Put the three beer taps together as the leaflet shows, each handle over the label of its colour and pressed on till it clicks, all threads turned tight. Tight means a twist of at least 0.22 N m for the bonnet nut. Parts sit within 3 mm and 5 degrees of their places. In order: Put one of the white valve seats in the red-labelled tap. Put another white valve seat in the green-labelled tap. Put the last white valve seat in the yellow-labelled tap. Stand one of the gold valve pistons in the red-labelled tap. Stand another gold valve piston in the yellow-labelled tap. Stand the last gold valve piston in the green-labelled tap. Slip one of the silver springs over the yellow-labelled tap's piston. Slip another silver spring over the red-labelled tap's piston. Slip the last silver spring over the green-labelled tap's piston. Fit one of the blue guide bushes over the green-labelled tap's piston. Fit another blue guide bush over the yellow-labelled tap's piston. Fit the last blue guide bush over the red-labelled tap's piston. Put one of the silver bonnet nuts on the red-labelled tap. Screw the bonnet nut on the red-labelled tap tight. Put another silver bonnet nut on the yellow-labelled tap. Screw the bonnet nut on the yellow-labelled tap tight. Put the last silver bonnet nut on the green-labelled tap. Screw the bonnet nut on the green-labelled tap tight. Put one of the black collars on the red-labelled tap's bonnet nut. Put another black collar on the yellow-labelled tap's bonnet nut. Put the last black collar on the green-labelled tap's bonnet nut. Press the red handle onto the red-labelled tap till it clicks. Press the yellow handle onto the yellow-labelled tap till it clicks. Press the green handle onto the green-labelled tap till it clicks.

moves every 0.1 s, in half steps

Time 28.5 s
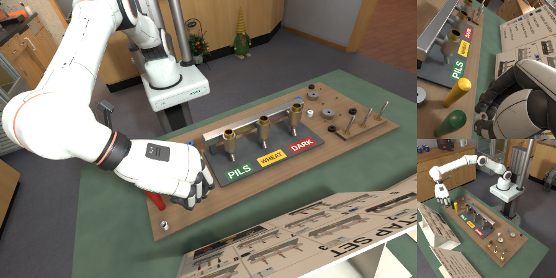C544 R476598312501600499600499509010t521550677i534580678m509581678r485559584l469558576e435524406

R531410547
R540430563
R549448575
R555470584
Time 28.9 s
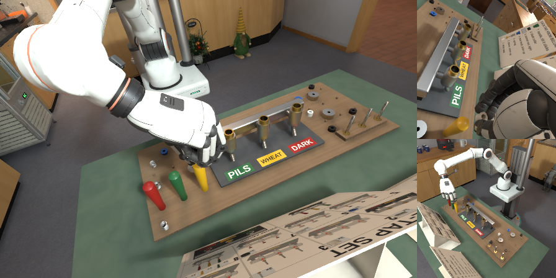C544 R484585324501600499600499509010t521550677i534580678m509581678r485559584l469558576e437509418

R556484586
R556492586
R553494583
R544496570
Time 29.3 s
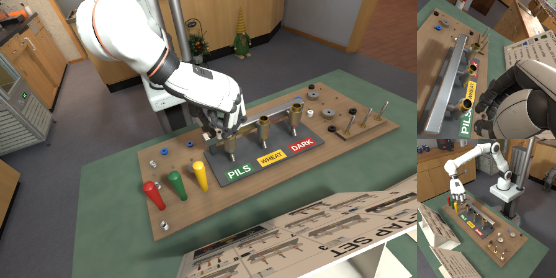C544 R496583342500600499600500509010t521550677i534580678m509581678r485559584l469558576e440498433

R534496554
R520498535
R511498522
R504498509
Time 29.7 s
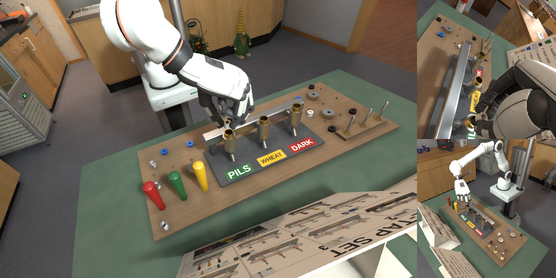C544 R502583351500600499600500509010t521550677i534580678m509581678r485559584l469558576e441495439

hold
hold
hold
hold
R497502503500500498500
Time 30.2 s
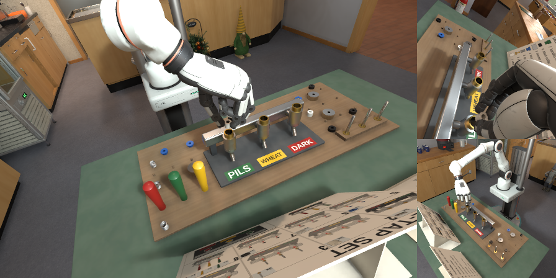C544 R502583351501600500600499509010t521550677i534580678m509581678r485559584l469558576e441495439

R497506503499500496500
R497516503
R497524503
R498522500
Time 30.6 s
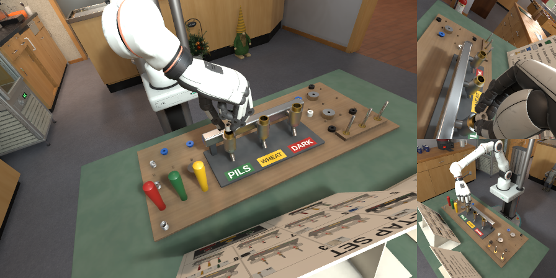C544 R502587351502600499600498509010t521550677i534580678m509581678r485559584l469558576e441495439

R498512500
R498504502
Rt501506499
hold
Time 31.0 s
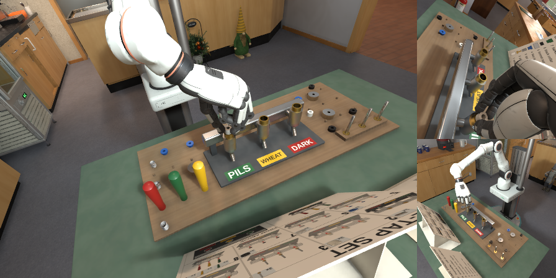C544 R502589351502600499600498509010t521550677i534580678m509581678r485559584l469558576e441495438

R498498502498500500500
hold
hold
Rt501505498i499498499m500498499
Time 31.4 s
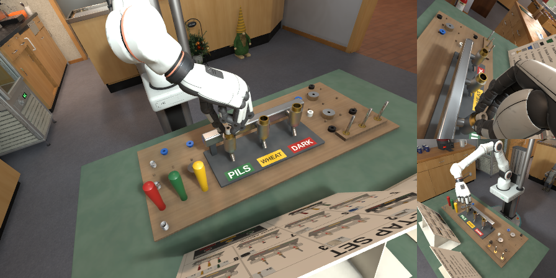C544 R502589351502600499600498509009t522550677i534580678m509581678r485559584l469558576e441495439

Rt500502500i500499500m500499500
Rt500499500i500501500m500501500
Rt500498500i500501500
Rt500498500i500502500m500502500
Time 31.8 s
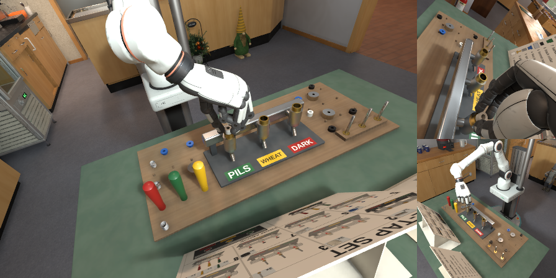C544 R502589351502600499600498509012t522549677i534581678m509582678r485559584l469558576e441495439

Rt500498500i500503500m500503500
Rt500497500i500504500m500505500
Rm500503500r500500503l500499502
Rt500499500r501498504
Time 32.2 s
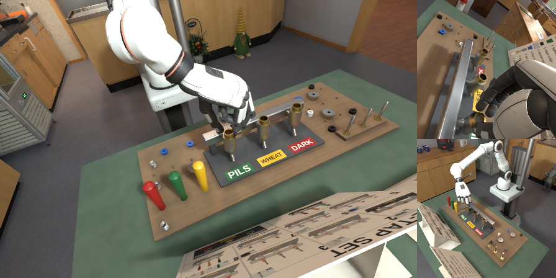C544 R502588351502600499600498509019t521546677i534586678m509587678r485559585l469558576e441495439

Rr501497505l500499502
Rt500501500r500498504l500500502
Rr500500503l500500502
Rr500500503l501500502
